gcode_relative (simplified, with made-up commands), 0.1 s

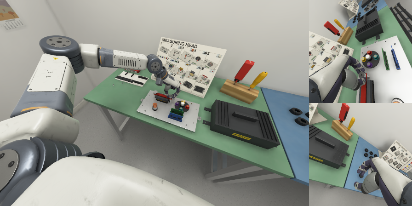R 395 -455 188, 0 0 -100, 98 -21 0, 28, tips 15 26 125, 24 68 125, 7 68 125, -10 40 66, -21 40 60. L 559 109 73, 0 1 -100, -45 89 1, 16, tips 15 -30 124, 24 -60 125, 6 -62 125, -10 -43 56, -22 -42 51. Base. Head 23 49. Camera 122 31 506, 60 26 -76, 39 -92 0

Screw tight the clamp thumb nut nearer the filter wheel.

T1 G91 G1 X0.0 Y0.0 Z0.0 A0.0 B0.0 C0.0 S27.6
T2 G91 G1 X0.0 Y0.0 Z0.0 A0.1 B0.1 C-9.6 S1.0
